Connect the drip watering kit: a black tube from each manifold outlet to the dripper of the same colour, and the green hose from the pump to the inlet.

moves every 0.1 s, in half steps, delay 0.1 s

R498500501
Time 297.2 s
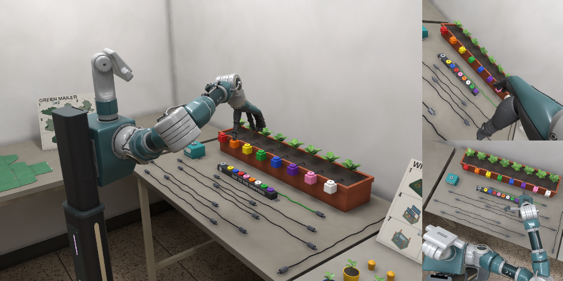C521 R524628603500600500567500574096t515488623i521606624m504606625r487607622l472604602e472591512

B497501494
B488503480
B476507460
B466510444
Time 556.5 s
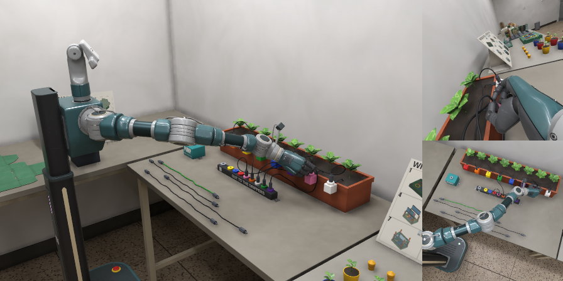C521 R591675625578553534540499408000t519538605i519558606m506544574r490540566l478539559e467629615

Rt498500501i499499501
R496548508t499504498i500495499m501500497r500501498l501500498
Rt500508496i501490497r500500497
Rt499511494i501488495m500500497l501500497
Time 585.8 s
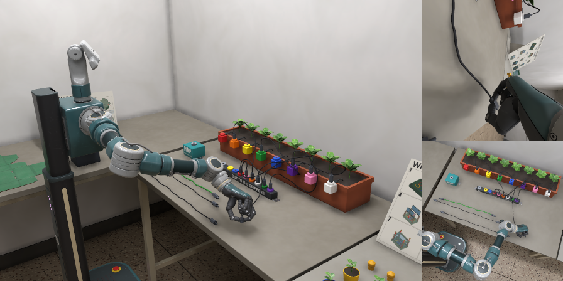C521 R517698568499576435600502500002t518534606i518558607m507545563r490543556l478542550e424632562

R489438586528518498500
R487440597532522497500t501512494i503487492
R487446602532522497500t501515492i503485490
R486450605531522495500t501517490i504483488
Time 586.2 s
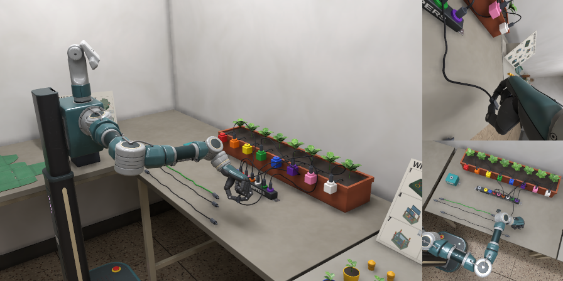C521 R516687586494588452599501488002t518535606i518558607m507545563r490543556l478542550e426631564

R487456607530520494500t501513493i503486491m500501499r500501499
R487458607530520491500t500510495i502489493
R486460608530520491500r500501500
R483462608530522491500
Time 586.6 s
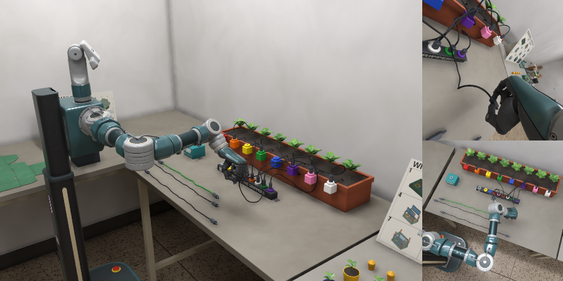C521 R514678608494596473596499474002t518534606i519558607m507546562r490543555l478542550e433629568

R486464608530522491500
R484466609529520489500
R484470609528520488500
R482472610527520486500e539478541
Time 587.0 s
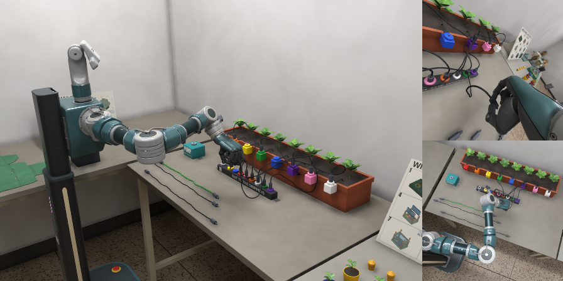C521 R512672631499600493591498460002t518534606i519558607m507546562r490543556l478542550e441627574

R482474610528520485500e540478543
R482474613527520483500e541476547
R481480611527520483500e543482558
R480482614526520482500e544480567
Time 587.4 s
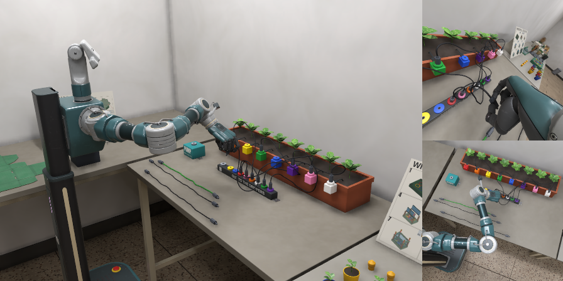C521 R510667654510599511585497447002t518534606i519558607m507546562r490543556l478542550e450622584

R480484614526520482500
R480486614525518480500
R479488613525518480500
R477492614524520478500
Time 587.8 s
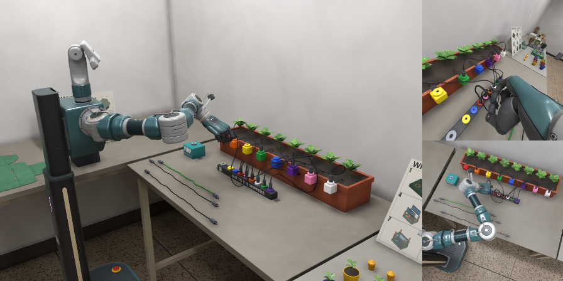C521 R508664677526593525576496435002t518534606i519558607m507546562r490543556l478542550e459619599

R477494617523520477500
R477496617522520475500
R477498617522520475500e522498622
R477500617522520475500e512486631
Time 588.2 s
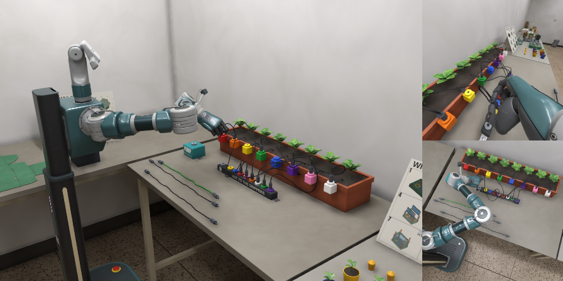C521 R505662701545583534566495425002t518534606i519558607m507546562r490543556l478542550e467618620

R477504617519518475500e497464639
R479506615518518473500e483462649
R481510616518520473500e468466652
R486516615518520473500t501510495m500499501l500500501e462500647
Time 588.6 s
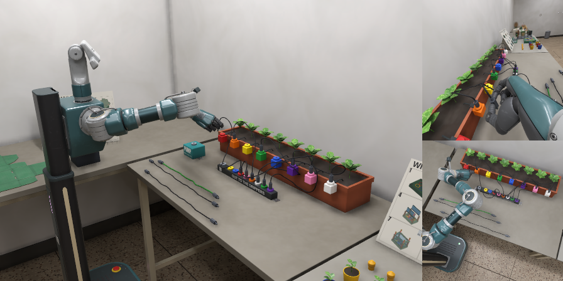C521 R502663725564568536554494416002t518534606i519558607m507546562r490543556l478542550e468613648

R489522610515518472500
R495532594511514478500t502513493i502486491
R503534574507510483500t502516491i503484489
R508534550t502518489i503482487
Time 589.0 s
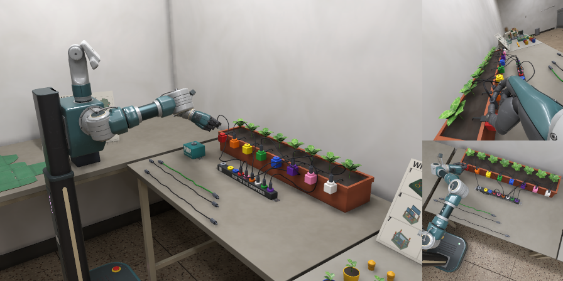C521 R503668746578553533542493410002t518535606i519558607m507545563r490544556l478542551e460616676

R508530529502502496500t502521488i505480486
R506518513t502523486i505478483
R502508503t501519489i504481486m500501499l501500499
Rt501515492i504484489m500501498r500501498l500501499
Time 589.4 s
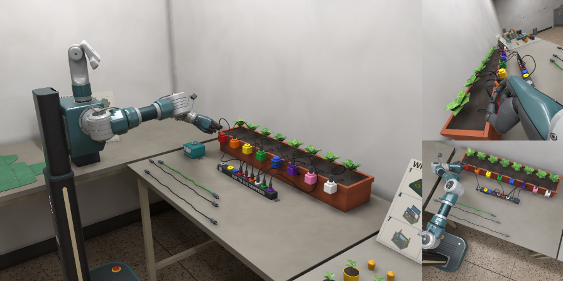C521 R505673751581550532540493409001t519535605i519558607m507545563r490544556l478542551e456623684

Rt500510495i502488493
Rr500500499
Rm500500501r500499500l501499500
R500500497497500500500
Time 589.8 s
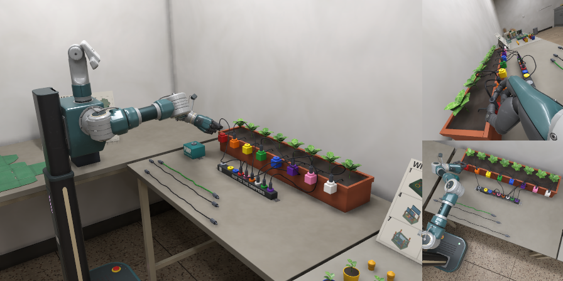C521 R505673751581550532541493409002t519534606i518558607m507546561r490544554l477543550e456623684

R507504495495500496500
R511508492494500495500
R511508492494500495500
R510508493
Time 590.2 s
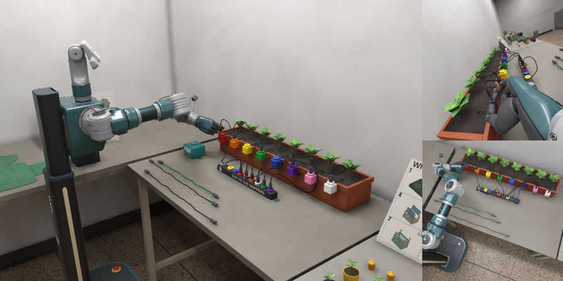C521 R507674750582549530540489409002t518534606i518558607m507546562r490543555l478542550e456624684

R507508495
R502510499
R497510500
R495512503
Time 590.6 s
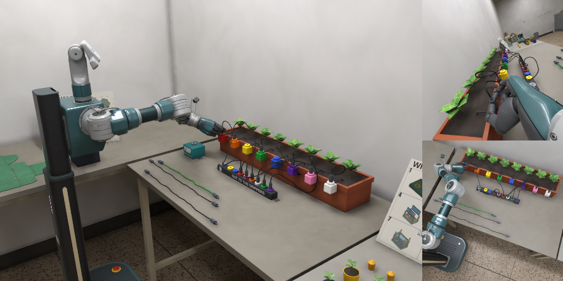C521 R508676749582549530540488409002t519534606i519558607m507546562r490543555l478542550e456625684

R495514503t500512494i503487491r500500501l500500501
Rt500515493i503484490
R495510503t501518491i504482488
Rt501520489i505480486
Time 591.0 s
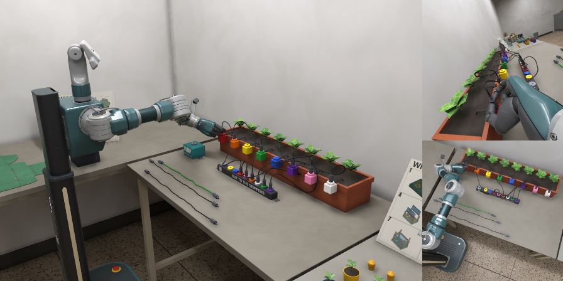C521 R508677749582548530540488409002t519535605i519558607m507546562r490543556l478542551e456626685

Rt501522487i505478483
Rt501523485i505477481
hold
R493510505
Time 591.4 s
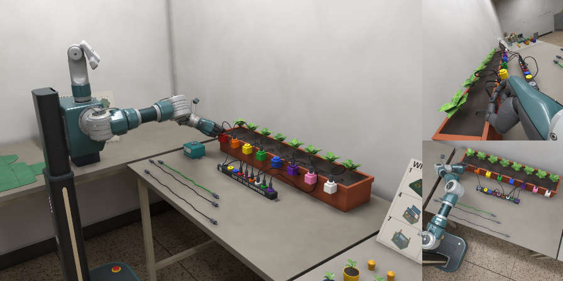C521 R508677749582548530540488409001t519535605i519558607m507546562r490543556l478542551e456626685

R492516506t501523486
R489524508
R490528510
R488532511
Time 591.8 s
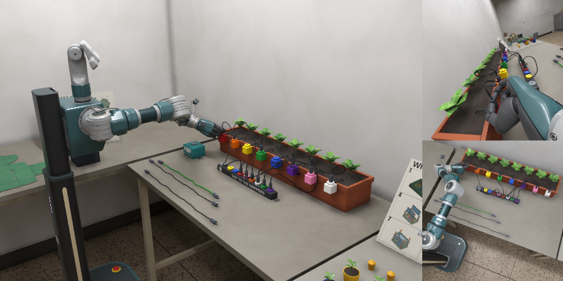C521 R508678750583548529540487409001t519536605i519559607m507546562r490543556l478542551e455627686

R488536511t502523485i505476483
R488538511
R487536509
Rt499519489i505474482
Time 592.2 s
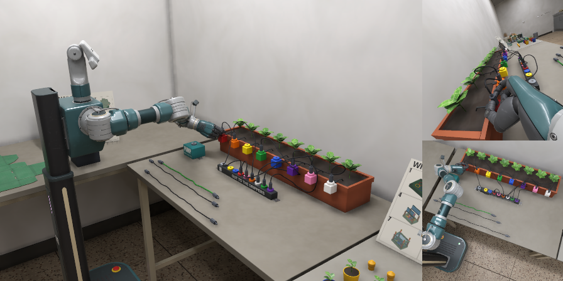C521 R508679751583547529539487409000t522540602i519561608m507546562r490543556l478542551e454629687

hold
R487530506
hold
hold
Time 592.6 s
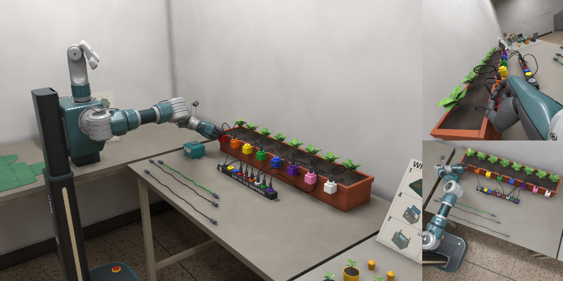C521 R508680750583548529540487409000t522540602i519561608m507546562r490543556l478542551e454629687

hold
R489518505t499510494i502483491
R491512501t500501500i500497500
R493506500t499499500i499500500
R497498500t499498500i497500499
Rt499497500i499500499
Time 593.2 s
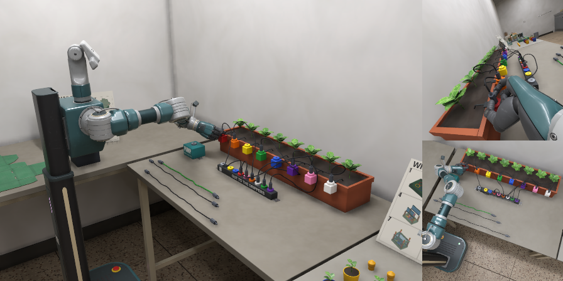C521 R508681751582549530540487409000t523539603i519564609m507546562r490543556l478542551e455629687

R496494498t500497502i500501499
R496490498503500500500t500496501i500502499
R496482498504500502500
R498476497506500505500t500499499
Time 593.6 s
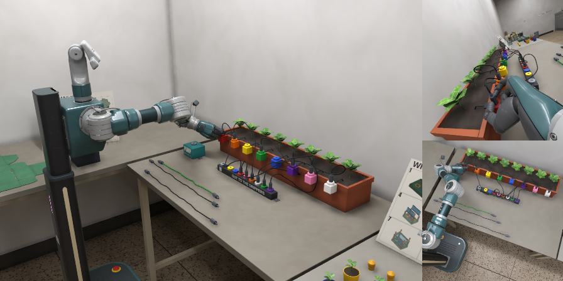C521 R508680750582549531541489409005t522535604i519566608m507546562r490543556l478542551e455628686

R499472496508500504500t498498501i499500500m500499504r500499502l500499501
R499472496509500506500t497496502i499499500m500498507r500498506l501498505
R497474495508502504500t496496503m500499508r500499504l501499504
R498478497506500505500t497496502m500499507r500497504l501498504
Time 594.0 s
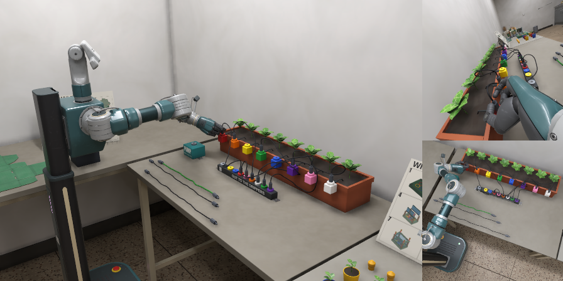C521 R508675749580550533541495409007t520532605i518566608m507544567r490541559l478540554e457624683

R499482498505500504500m500500505r500498504l501499504
R499490498l501499504
Rm499500502
Rr500500502
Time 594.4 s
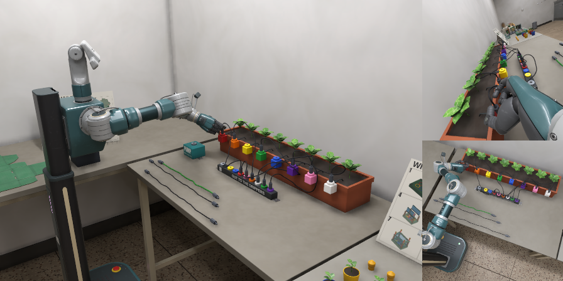C521 R508672749579551534541499409010t518529606i518565608m507544573r490539564l479539559e458622680

Rr500501501l500500501
Rr500501501
Rt499505500i500495500r500501501
R496498501
R494496499t500504500i501495500
Ri500496500
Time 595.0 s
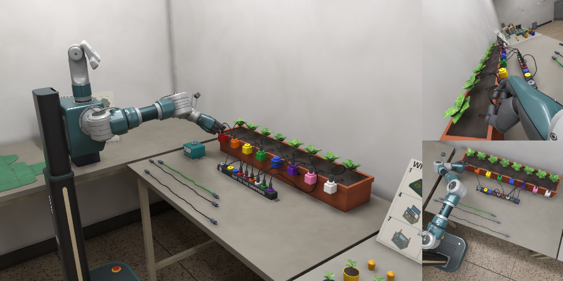C521 R508672749579551534541499409004t517533606i518562608m506543574r490540566l479539560e458622680

R497498500t500501500i500497500
Rt500501500
R498504501t500499500i500497499
R497508500t501505497i502492496m500500498r500500498l500500498
R497514500t500500499i500498499m500500501r499500500l501500500
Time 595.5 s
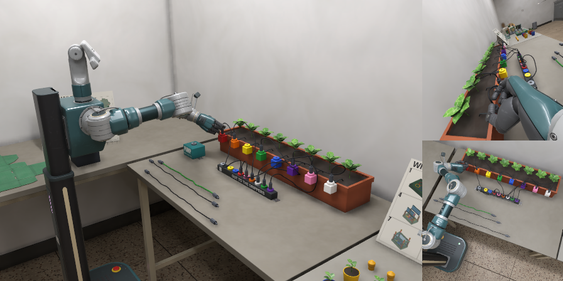C521 R508672749579551534541499409001t518535606i518559608m506543574r490540566l479539560e458622680

R497518502t501505498i501496498m500500499r500500499l500500499
R496520505t499499502i499504502m500500502r500500501l500500501
R497520507
R496522505
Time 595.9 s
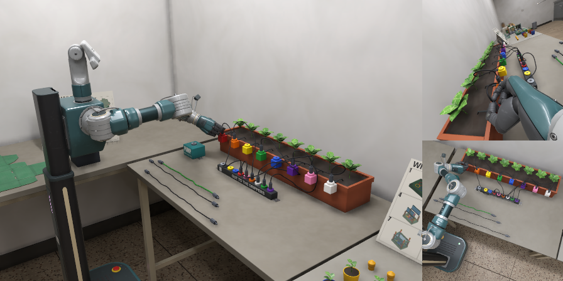C521 R508675749579551534540499409000t519537605i519556607m506543573r490540565l479539559e458624681

R496530505i499503502
R497534507t498498502
R496534505t497497503
Rt498498502
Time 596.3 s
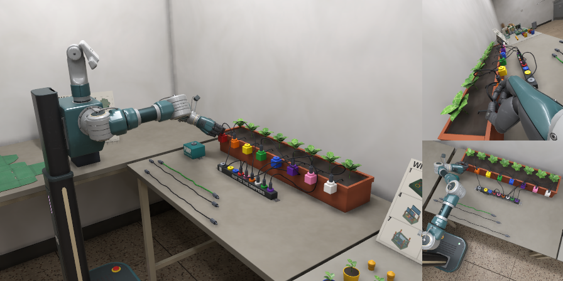C521 R508675750580549534540499408000t519538605i519557606m506543575r490540566l478539560e457625682

Rt498501500i499499501m500500498r500500499l500500499
Rt499505498i500496499m500500497r500500497l501500497
R496534505t499507497i500494499
R495540506t499508496i501493498m500500497r500500497l501501497
R495546506t499509496i501492498m500500497r500500497l501501497
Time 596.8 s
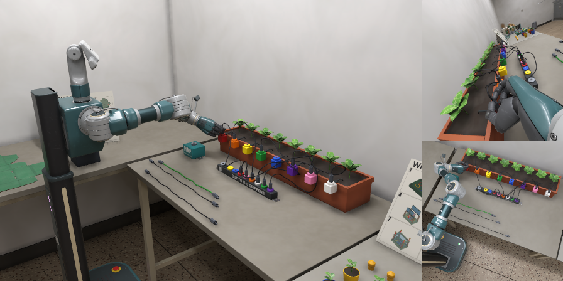C521 R508675750580549534540499408000t520538605i519557605m506543572r490540564l479539557e457625683

R495548506m500500497
Rt499510496i501491498m500500497r500500497l500500498
Rm500500497r500500497l500500498
Rt498510495m500500497l500500498
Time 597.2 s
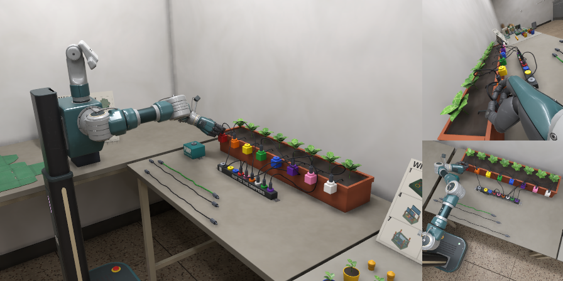C521 R508675750580549534540498408000t521539604i520557604m506543569r490540560l479540554e457626683

Rm501500497r500501498l500501498
R496546505
R496550505t497509496i499491498m500501498r500501498
R496552505
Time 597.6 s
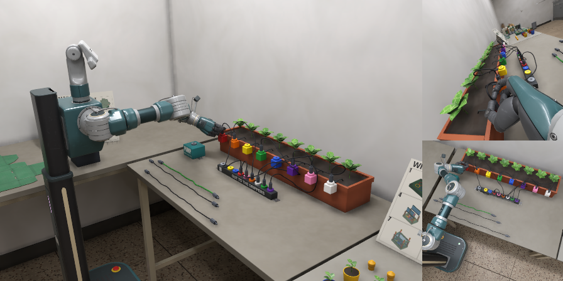C521 R508676750580549534540499408000t522540604i521557604m507543565r490541558l479541552e457626683

Rm500501498r499501499l500501499
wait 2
R495552503i501491498r500502499
R497552502t499510495i501490498
hold
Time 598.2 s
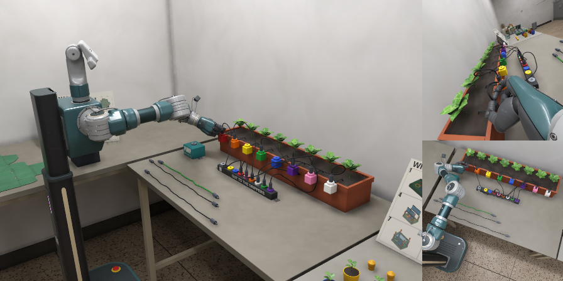C521 R509675750580549534540498408000t521539604i520557604m507545563r490542556l478542551e457626683

hold
R498548504
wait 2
R497536502t497508497i499492499m500500501r500499501l500500501
R496522501t496501500i498497501m500499505r500498503l500500503
R494508499t496493502i497506503m500499506r500497505l501498506
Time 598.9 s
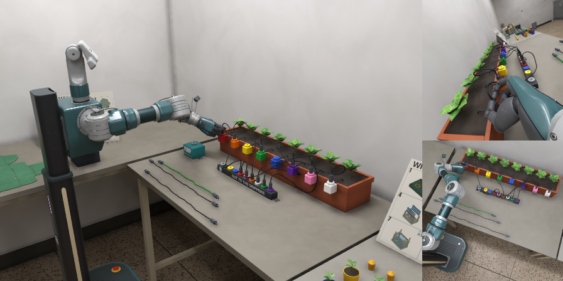C521 R508676750580549534540498408000t522539604i521556604m507545563r490543556l478542551e457626683

R493498497t496489504i497509504m500498508r500498509l501498507
R492492496t496489504i497510504m499500507
R495486496t497492502i497510504l500499503
R498482497t499498499i498505501m500501503
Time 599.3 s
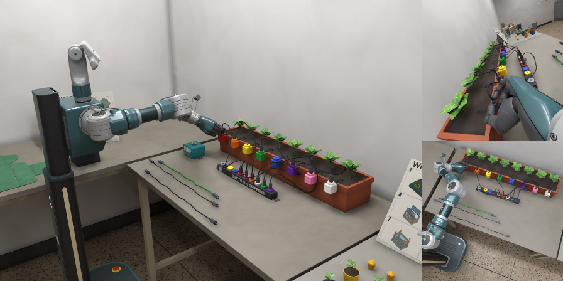C521 R508675749579552534541499409007t518530607i518563607m507543571r490540564l479540558e458624681

R497484500t501501499i500500499
R497492500i500498499
hold
hold
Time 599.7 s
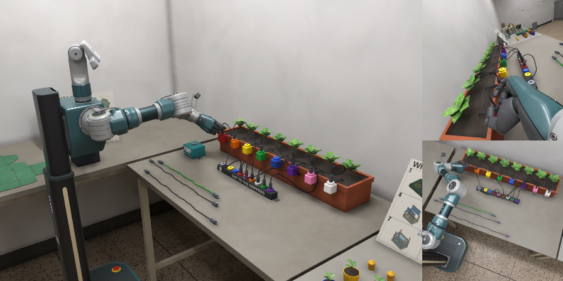C521 R508672749579551534541499409011t517528607i517566608m506544574r490540566l478539559e458622681

Ri500499500
hold
Rt500504500i501495501
R494498499
Rt500504500i501495500
Ri500496500
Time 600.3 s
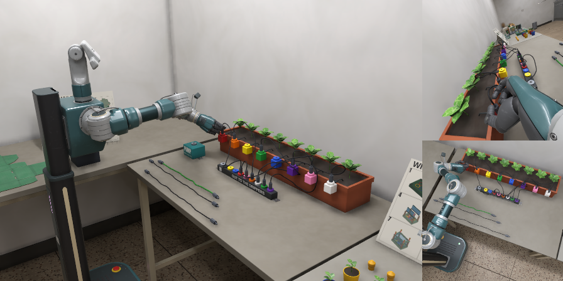C521 R508672749579551534541499409005t518532607i518561608m507544574r490540566l478539559e458622681

Rt500502500
Rt500502500i500498500
R497502500t500500499i500499499
R497506500t500502498i501495498m500500499r500500499
R498510501t500501500i500499500m499500500r500500501
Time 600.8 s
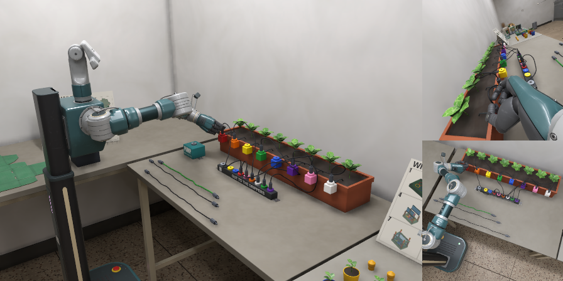C521 R508672749579551534541499409001t518535607i518558608m507544574r490540566l478539559e458622680

R498516504t500502499i500498499r499500500
R496520505t500501501i500502501r500500501
R496520505
R496524505
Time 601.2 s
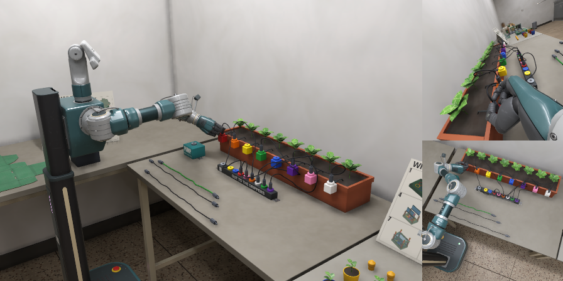C521 R508675749579551534540499409000t518536605i519556607m506544574r490540566l478539559e458624681

R497532507t498499501i499502501
R497534507
R496534505t497498502m501500500
Rt498500500i499500501r500500499
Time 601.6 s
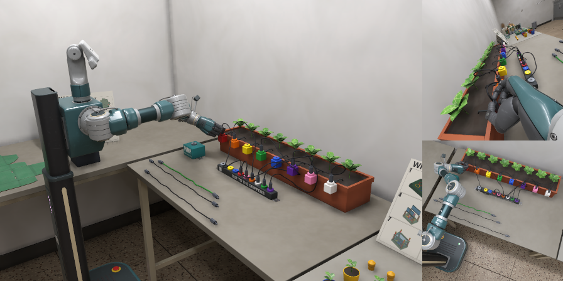C521 R508675750580549534540499408000t520538605i519557606m506544574r490540566l478539559e457625682

Rt499504499i500496500m500500497r500500497l501501498
Rt499508497i501492498
R495534503t499510495i501490497m500500497r500500497l501501497
R496540505t499510495m500500497r500500497
R496546505i501492497m500500497r500500497l500500498
R495548506t499508496i501492498m500500497r500500497l500500498
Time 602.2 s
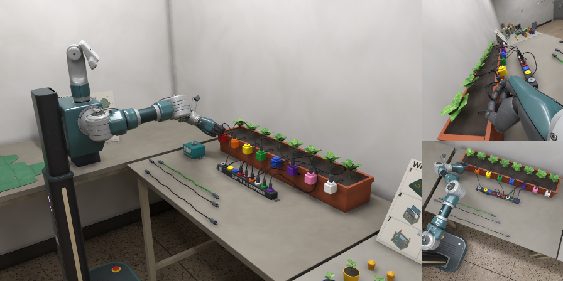C521 R508675749580549534540498408000t520539604i519556604m506544571r490540562l479540556e457625683

Rt499509496m500500497r500500497l500500498
hold
Rt498510496i500491498m500500497r500501497l500501498
hold
R496548505m500500497l500501498
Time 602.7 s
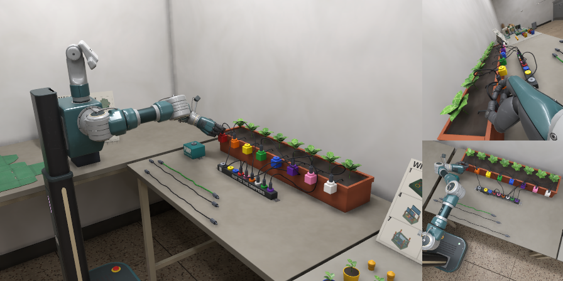C521 R508675749580549534540498408000t521539604i520556604m506544566r490541558l478541553e457626683

R496550505
R496552505m500501498r499501499
hold
hold
R498552504r500502499
hold
R498552501
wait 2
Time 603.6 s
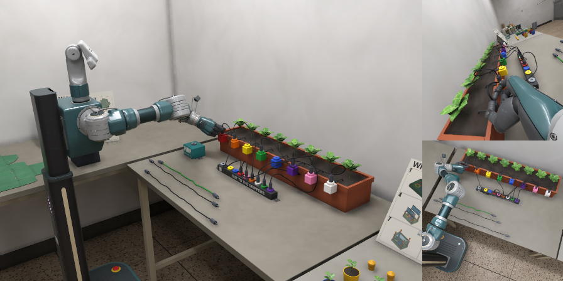C521 R509675749580549534540498408000t521539604i520556603m506545563r490543556l478541551e457626683

R496538501i501491498
R494522499t498506498i500495500m500500503r500499502l500500501
R493508497t497497501i499503503m500499506r500499504l501498503
R493496497t497491503i498508504m500497509r500496507l501498505
R493490497t497490503i498510504m500499508r500498508l500499504
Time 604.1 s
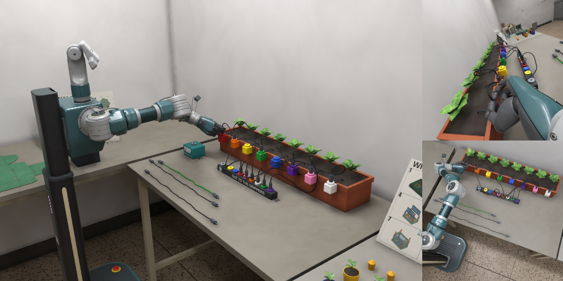C521 R508675749579551534541498409000t520538604i520556604m506544565r490542558l478541552e458624682

R495486496t497490503i498510504m500500506l500499502
R496482498t499496501i499504501l500500502
R497486500t500499499
Rt500501499i500499499r500500501
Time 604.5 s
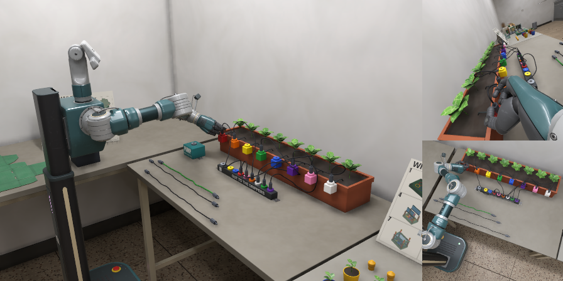C521 R508673749579551534541499409012t517528607i518566609m506543574r490540565l478539557e458622681

R497498500l501500502
hold
Ri500499500
hold
Rt500504500i500495500
R496498501t500504500
Rt500504500i500495500
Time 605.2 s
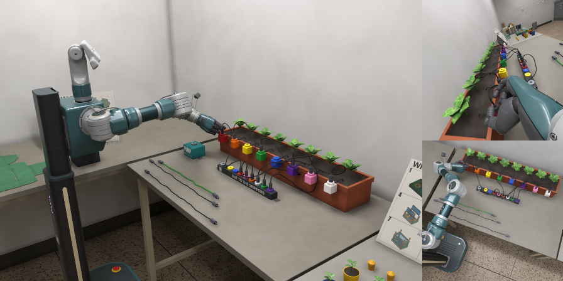C521 R508672749579551534541499409009t517529606i518564608m506543574r490540566l479539559e458622680

Ri500496500
Rt500502500
Rt500502500i500498500
R497502500t500503500
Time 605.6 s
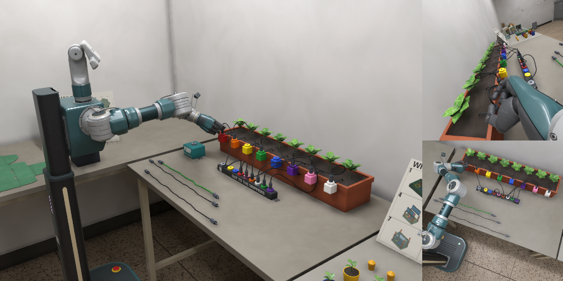C521 R508672749579551534541499409002t517534606i518559608m506543574r490540566l479539559e458622681

R497506500t501502498i501495498m500500499r500500499
R498512501t501500500i500499500m500501500r500500499
R498516504t501501498i501497498
R496518505t500500501i500502501m500500501r500500501
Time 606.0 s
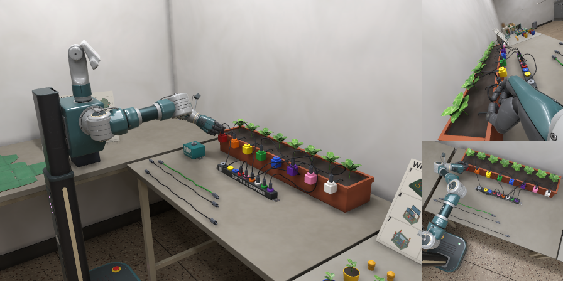C521 R508674749579551534541499409000t518536606i519556608m506544574r490540566l479539559e458622681

R496518505
R496522505i499502501
R497530507t498499501
R497534507t498499502i499502502r500500499
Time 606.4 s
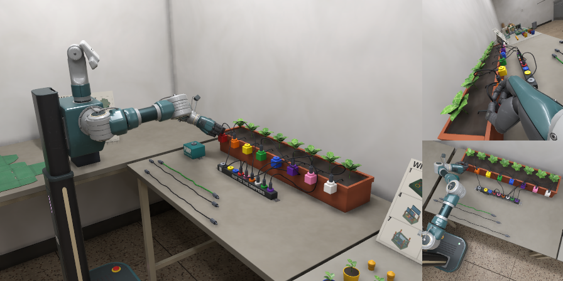C521 R508675750580550534540499408000t519537605i519557606m506543575r490540567l479539559e457624682

Rt498498501i499502502
Rt499502500i500498501m500500498r500500498l500500499
Rt499506497i500494499m500500497r500500497l500500497
Rt499510495i501491497m500500497r500500497
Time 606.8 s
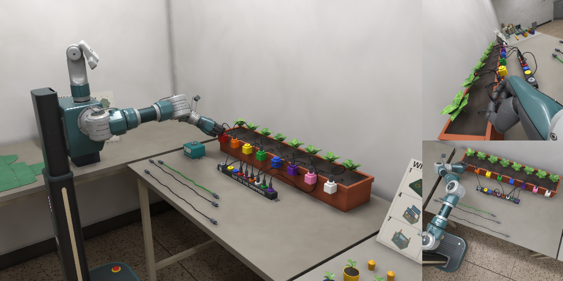C521 R508675750580549534540499408000t520538605i520557605m506543574r490540565l479539559e457625683

R493534505t499511495i501491497m500500497r500500497l501500497
R493540505t499510496m500500497r500500497l501501498
R493546505t499509496i501492498m500500497r500500497l501501498
hold
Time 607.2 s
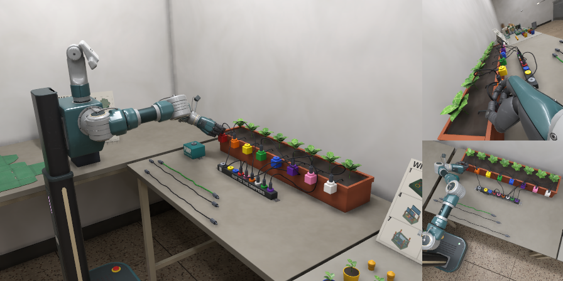C521 R509675750580549534540499408000t520539604i520556604m506544570r490540561l479540555e457625683

R493546505m500500497r500500497l500500498
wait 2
R496548505m500500497r500501498l500501498
R496552505
hold
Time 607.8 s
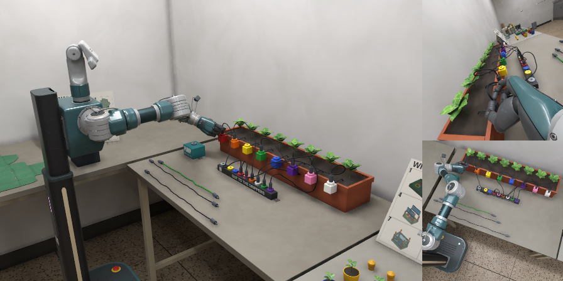C521 R509675750580549534540499408000t521539604i520556604m506544566r490540558l479540553e457625683

R496552505m500501498r499501499l500501499
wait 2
R498552504t498510495i500491498m500501500r500502499
hold
R498550504
hold
